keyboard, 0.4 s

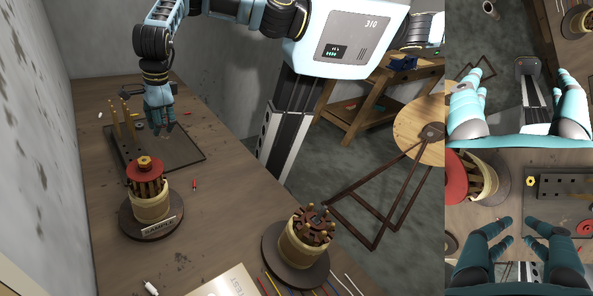R -136 360 511, 0 100 0, -55 0 83, 18, tips 19 -17 131, 19 17 131, -19 17 131, -19 -17 131. L 588 131 443, 0 100 0, -100 0 -7, 112, tips 19 66 131, 19 -66 131, -19 -66 131, -19 66 131. Base. Camera 1390, 7 63 77, 99 -11 0

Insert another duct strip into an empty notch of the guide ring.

R> a73 f2 w57 x1
